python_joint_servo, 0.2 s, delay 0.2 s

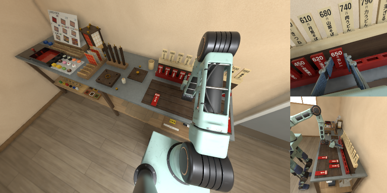R joints -12 58 -7 121 8 -67 6, 660 29 94, 94 -3 -34, -3 -100 0, 41. Torso joints 397. Base. Camera -17 161 719, 49 20 -85, 38 -92 0
arm.servo_j([-0.213, 1.007, -0.120, 2.104, 0.141, -1.174, 0.099])
arm.gripper.move(0.041)
torso.move(0.397)
base.move(0.000, 0.000, 0.000)

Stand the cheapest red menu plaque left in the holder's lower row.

arm.servo_j([-0.213, 1.008, -0.120, 2.108, 0.140, -1.179, 0.100])
arm.gripper.move(0.055)
